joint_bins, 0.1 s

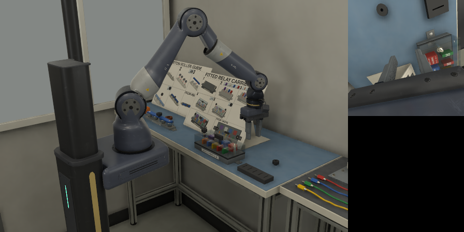R joints 33 45 83 0 53 68, 465 -262 101, -1 1 -100, -98 19 1, 42. Torso joints 538. Base. Camera -637 -1034 636, 63 71 -32, 74 -67 -3

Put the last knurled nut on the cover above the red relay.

135 136 114 128 134 109 98 128 128 128 128
